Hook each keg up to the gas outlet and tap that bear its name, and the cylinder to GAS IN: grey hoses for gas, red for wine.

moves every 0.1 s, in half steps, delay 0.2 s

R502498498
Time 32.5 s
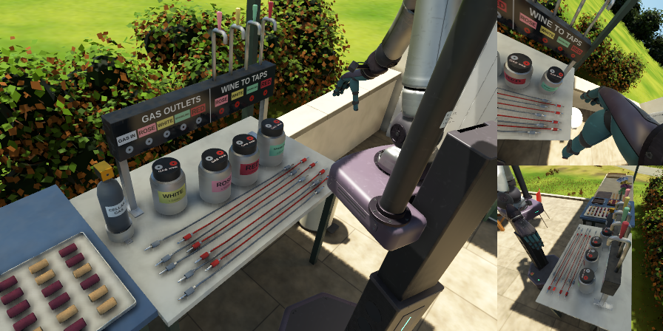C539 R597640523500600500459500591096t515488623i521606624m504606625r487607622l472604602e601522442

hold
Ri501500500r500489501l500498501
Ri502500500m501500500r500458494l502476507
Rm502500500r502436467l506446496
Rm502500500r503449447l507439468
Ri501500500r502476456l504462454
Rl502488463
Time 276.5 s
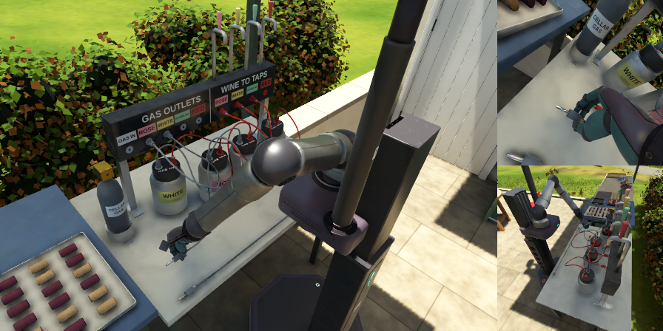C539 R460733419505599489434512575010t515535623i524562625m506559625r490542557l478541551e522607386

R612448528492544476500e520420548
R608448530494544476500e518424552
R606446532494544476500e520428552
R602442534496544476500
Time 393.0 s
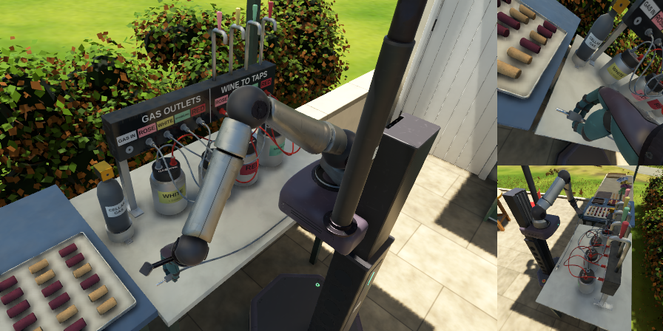C539 R458713387500600491448508585011t515535624i524561625m507559625r490543556l478541551e508594419

R452388494484542492500
R454398502484544492500t504522491i498487495m499490495
R456410512484544494500t504524490i497486494m499489494
R458420520482544494500t503517494i498489496m499492496e490504526
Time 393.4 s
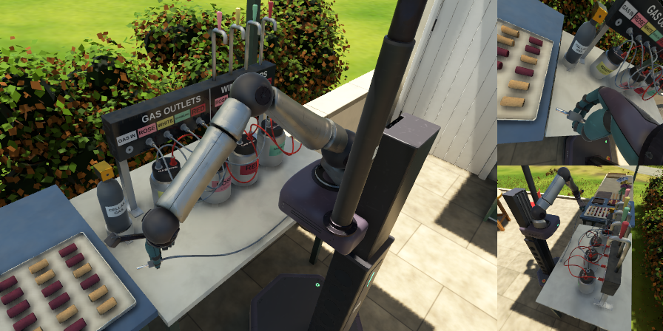C539 R448690384501598481473518594011t515535624i524560625m507559625r490543556l478541551e509589425

R460432528482544496500e488506530
R464440534482544498500m499493497
R464448540482546498500
R466456546484546500500
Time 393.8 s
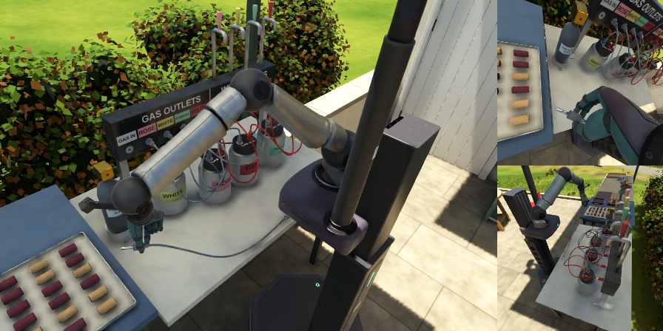C539 R442679386499596473494527596011t515534624i524560625m506559625r490543556l478541551e508589428

R468462552484546500500
R470468558484544502500
R470472566482544504500
R472476572482544504500
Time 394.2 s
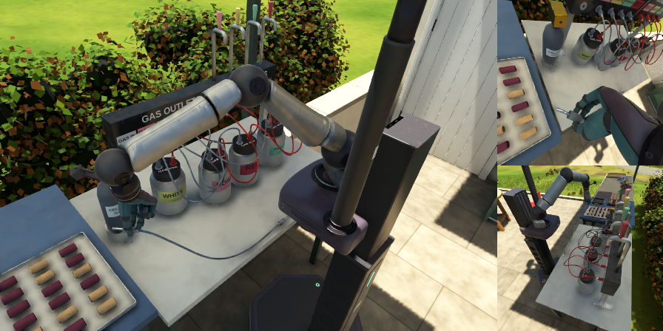C539 R435671393491593465519536591011t515534624i524560625m506559625r490543556l478541551e507588434

R472482578484546506500
R472488584484546506500e502496556
R472494590484544508500e502496558
R472502596484544508500e502498560
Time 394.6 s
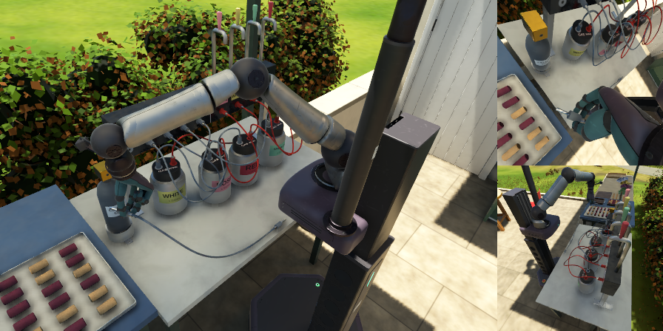C539 R429667404479589460541545579011t515534624i524560625m506559625r490543556l478541551e508587441

R468512600486544510500e500504556
R464524602488544510500
R460538594490538508500
R460546580494530506500
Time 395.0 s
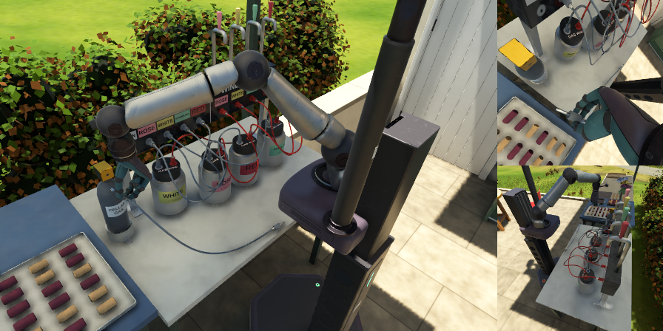C539 R424667419465584459557554563011t515534624i524560625m506559625r490543556l478541551e508586451

R468540556496518504500
R482524530498510502500
hold
R502502504
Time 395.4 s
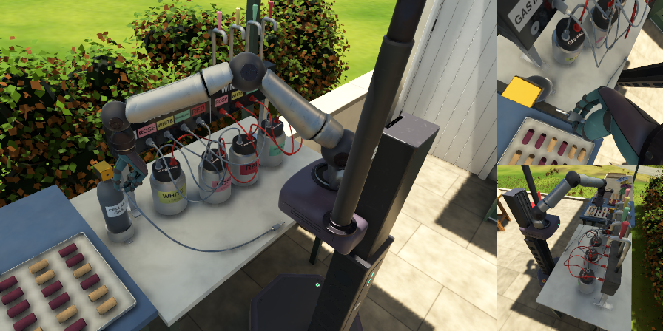C539 R416674433455581463565558549011t515534624i524560625m506559625r490543556l478541551e506591457

hold
hold
hold
hold
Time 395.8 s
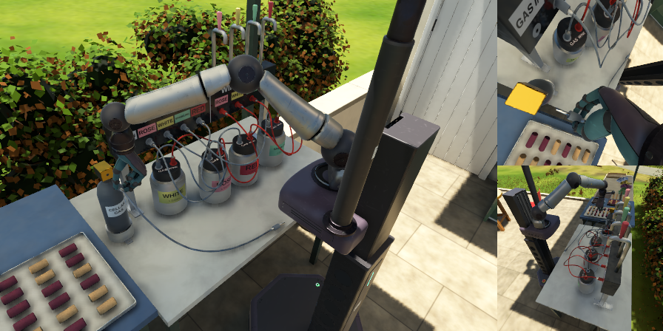C539 R415675435454581464566559547011t515534624i524560625m506559625r490543556l478541551e505592457

R504498498
Rt505517494
hold
hold
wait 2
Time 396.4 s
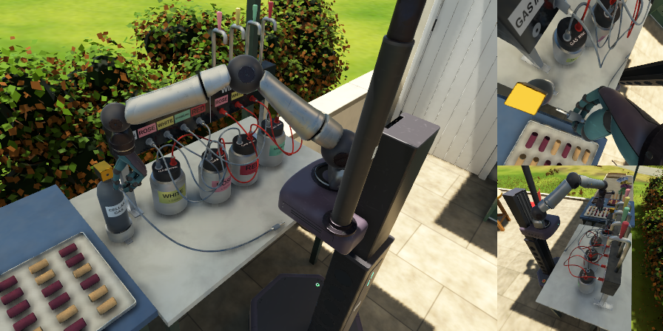C539 R415675435454581464566559547011t515534624i524560625m506559625r490543556l478541551e505592457

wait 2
R498496506
R492496512
R486498518
R484498520500502500500
R484498520
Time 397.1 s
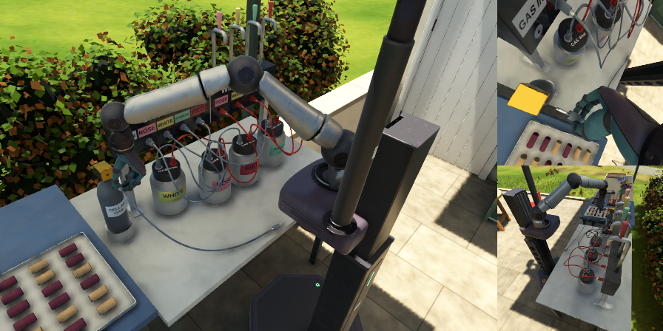C539 R414675436454581463566559547011t515534624i524560625m506559625r490543556l478541551e505592457

R486496518
R488498516
R490498514
hold
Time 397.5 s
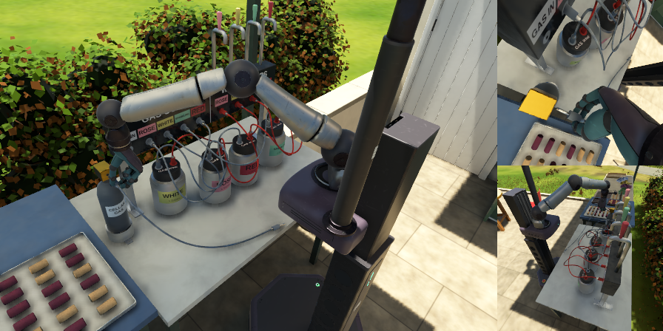C539 R411675439454581464566559547011t515534624i524560625m506559625r490543556l478541551e503595458

R498498504
hold
hold
hold
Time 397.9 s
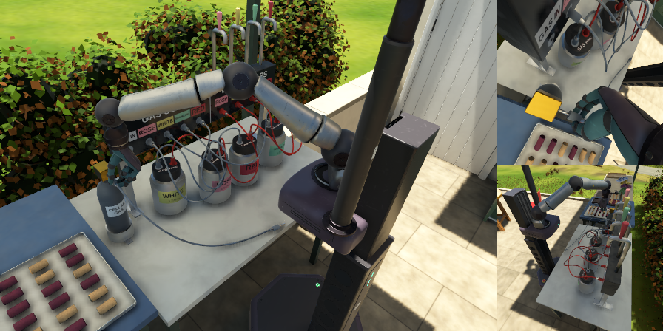C539 R410675440454581464566559547011t515534624i524560625m506559625r490543556l478541551e502597458

hold
R502498502
R502496504
R498496508t503517494i497488496m500493497
R496496512
R492498514
R488496516498502500500
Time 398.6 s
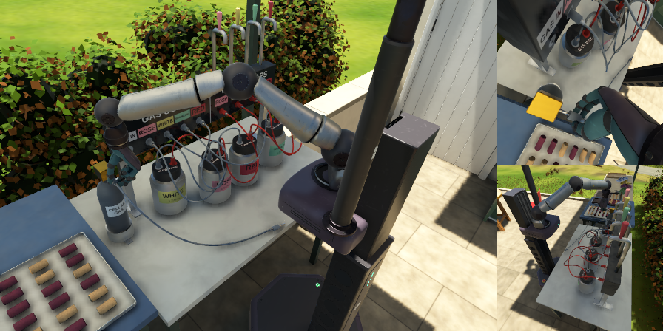C539 R409675441454581464566559547011t515534624i524561625m506559625r490543556l478541551e501598458

R484496518t504518494m500492497
R482496520498504500500t505521493i498486495m500491496
R482496522498504498500t505523491i498485494m500489495
R482496520t506524491i498484494
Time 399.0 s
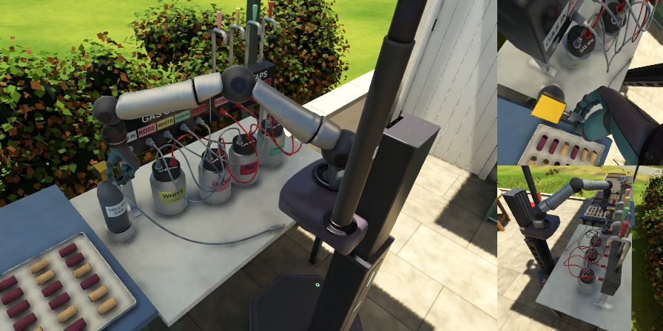C539 R408675442454581463567559546011t514534624i523561626m506560625r490543556l478541551e500600458

R480496522500504500500m500488494
R478496524t505524490i498486495
hold
hold
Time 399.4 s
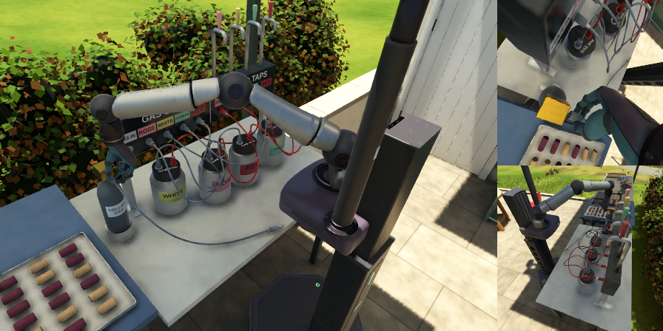C539 R406675444456581463569558544010t513536624i523561626m506561625r490543556l478541551e498604457

hold
hold
hold
hold
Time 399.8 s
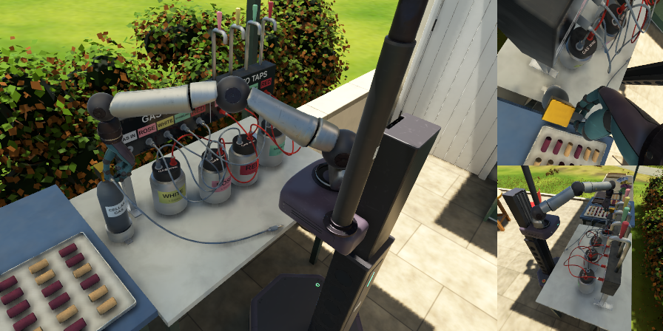C539 R404675445455582463569558544010t512537623i523562626m506562625r490543556l478541551e497606457

R504498502
R512498494
R514498494
R512498494500500502500
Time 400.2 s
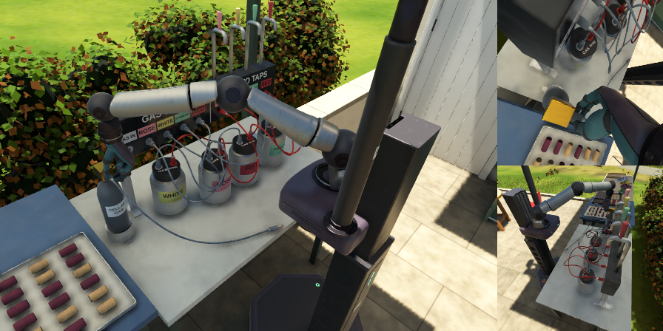C539 R404675445455581463569558544010t513536623i523562626m506561625r490543556l478541551e497606457

Rt503517494i499489497m499491497
Rt503520492i499489496m499491496
Rt503523491i498488496m499490496
Rt503525490i497487495m500489495
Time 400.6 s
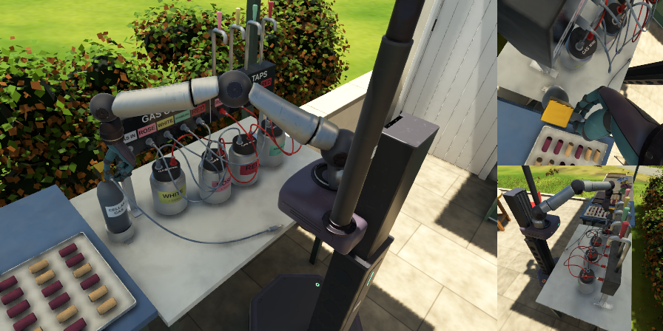C539 R405675445454581464568559544011t514535624i524561626m506560625r490543556l478541551e499603458

R506498496t501513496i499493498m500494498
R506498498t500499500i501500500m499500500
R504498498t500498500i500502500m499502500
Rt500496500i500504500m500504500
Rt500495500i499506500m500506500r500499502l500499501
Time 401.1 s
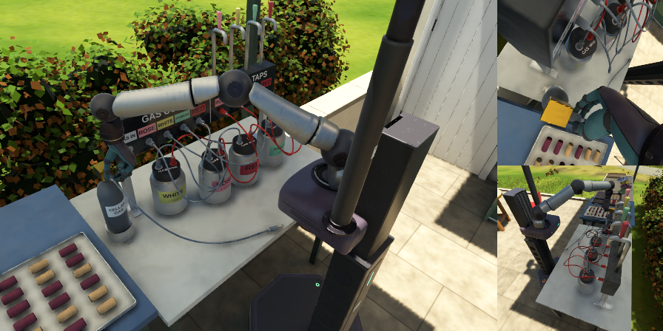C539 R405675445454581464568559544014t514533624i525562626m506561625r490543556l478541551e499603458

Ri499504499m501504500r500496504l500498505
Rt501497500i499501499r500499505l500499504
R504498500r500499503l500499503
R506496500t501501500i501500500r500500507l501499505
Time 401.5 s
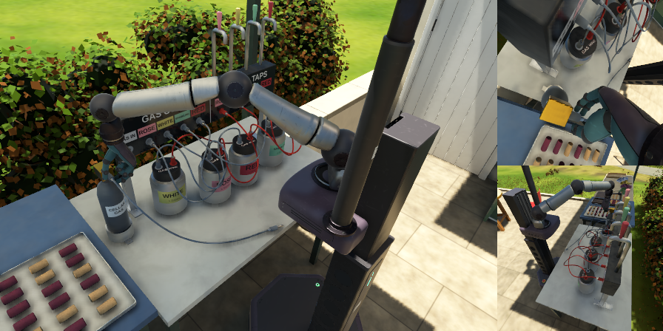C539 R405675445454581464568559544023t514528624i524567625m506566625r490541559l478540553e499603458

R512492500t501507499i500498500m500497499r500499505l501499504
R518484498t500501500m500498500l501500504
R530474498t501508498i499496499m500495498l500501500
R540466494t500498500i500501500m500501500r500500501l500500501e528456518
